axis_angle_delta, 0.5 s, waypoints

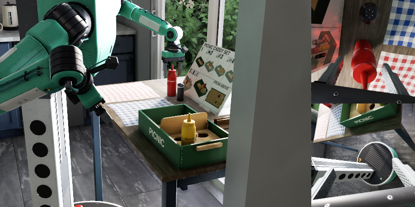R 218 -465 293, 10 74 -66, 62 -57 -54, 110. L 361 517 120, -2 0 -100, -87 -49 2, 74. Base. Camera 477 -1405 630, -10 94 -33, 99 11 1

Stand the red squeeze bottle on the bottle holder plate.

right position: 0.0 0.0 0.0; rotation: 0.94 0.32 0.07 0.1
left position: 0.0 0.0 -1.3; rotation: 0.15 -0.92 0.37 0.1
base: 0.0 0.0 0.0
